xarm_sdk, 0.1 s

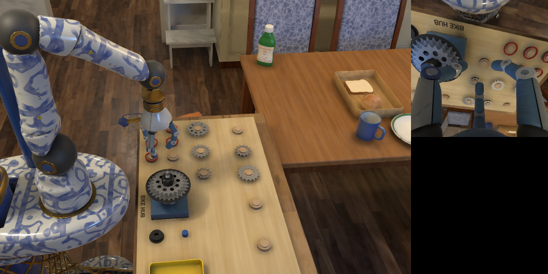R 326 92 156, 0 -1 -100, 33 94 -1, 48, tips 0 -32 146, 28 16 146, -27 16 146. Base. Camera 353 -826 995, 9 75 -66, 99 -11 1
arm.set_servo_cartesian([325.6, 91.8, 156.0, -179.7, 0.3, 160.7])
arm.set_gripper_position(289)
arm.move_thumb(0.0, -32.3, 146.2)
arm.move_index(28.4, 16.2, 146.2)
arm.move_middle(-27.2, 15.6, 146.2)
base.move(0.0, 0.0, 0.0)

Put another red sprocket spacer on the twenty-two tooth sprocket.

arm.set_servo_cartesian([314.9, 135.3, 124.1, -180.1, 0.0, 160.5])
arm.set_gripper_position(220)
arm.move_thumb(0.0, -29.3, 145.8)
arm.move_index(24.5, 14.3, 145.3)
arm.move_middle(-23.6, 13.3, 145.2)
base.move(-0.1, 0.2, 0.0)
